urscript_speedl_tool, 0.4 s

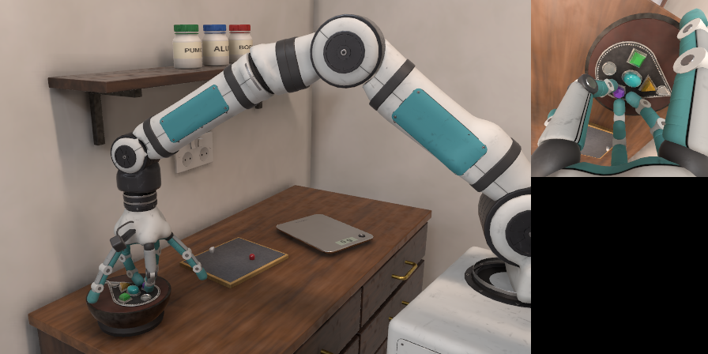R -229 461 884, 0 100 0, -43 0 90, 19, tips 0 -18 147, 102 -33 138, 10 14 146, -11 14 147, -100 -32 139. Base. Camera 540, 0 28 96, 100 1 0

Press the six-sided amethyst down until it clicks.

speedl(in_tool([0.001, 0.000, -0.012, 0.00, 0.00, 0.00]), a=5)
rq_move(223)
set_thumb([0.000, 0.000, 0.000])
set_index([0.017, -0.006, -0.015])
set_middle([0.000, 0.000, 0.000])
set_ring([0.000, 0.000, 0.000])
set_little([-0.020, -0.007, -0.016])
set_base([0.000, 0.000, 0.000])
